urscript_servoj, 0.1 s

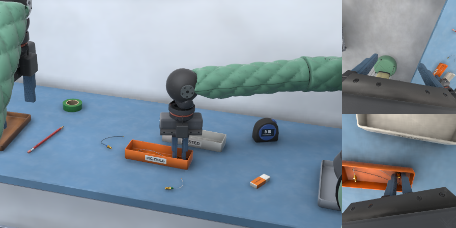R joints 119 95 -121 123 86 -89 101, 527 -581 21, 0 0 -100, -95 -30 0, 14. L joints 94 7 -65 82 90 -116 75, 767 -153 325, 0 0 -100, 0 -100 0, 110. Torso joints 543. Camera 263 739 819, 19 -87 -45, -97 -24 4
servoj([2.0683, 1.6611, -2.1155, 2.1516, 1.5019, -1.5495, 1.7669]) # right
rq_move(223) # right
servoj([1.6345, 0.1295, -1.1319, 1.4333, 1.5684, -2.0181, 1.3173]) # left
rq_move(0) # left
set_torso([0.543])

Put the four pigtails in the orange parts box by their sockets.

sync()
